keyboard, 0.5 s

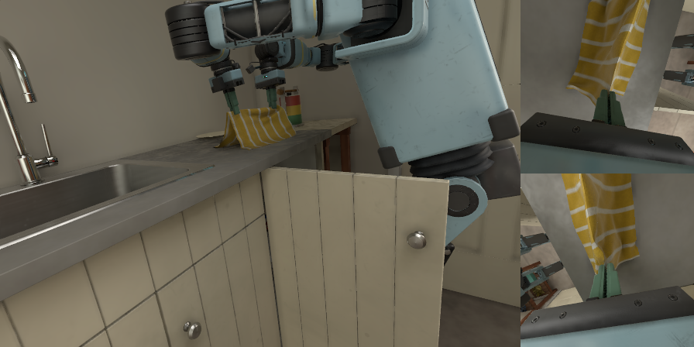R 44 32 1071, 0 99 -13, -74 8 66, 2. L -88 29 924, 15 99 6, 75 -8 -66, 2. Base. Camera 1064, -3 26 96, 99 12 0

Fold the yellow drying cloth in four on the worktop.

R> d41 r49 s30 k3 q2 l3 x2 L> d47 r48 s35 k3 q2 l3 x2
